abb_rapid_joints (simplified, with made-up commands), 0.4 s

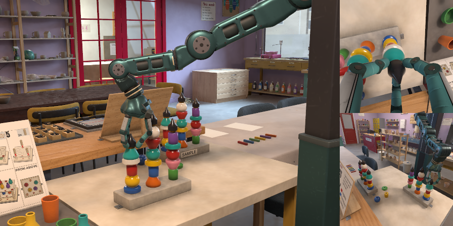R joints -65 57 24 1 -111 2, 300 482 210, 8 16 -98, 45 88 18, 30, tips 0 -24 153, 20 11 154, -20 12 153. Torso joints 823. Base. Camera -886 930 549, 88 -44 -19, -45 -89 -1
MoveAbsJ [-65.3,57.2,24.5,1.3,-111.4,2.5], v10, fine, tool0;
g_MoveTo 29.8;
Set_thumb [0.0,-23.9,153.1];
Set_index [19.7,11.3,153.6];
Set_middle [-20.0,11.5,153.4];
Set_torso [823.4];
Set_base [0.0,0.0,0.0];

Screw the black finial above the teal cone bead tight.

MoveAbsJ [-63.1,51.8,36.1,22.4,-108.1,49.3], v300, fine, tool0;
g_MoveTo 12.3;
Set_thumb [0.0,6.6,134.3];
Set_index [-16.4,-9.3,124.6];
Set_middle [15.9,-10.0,124.5];
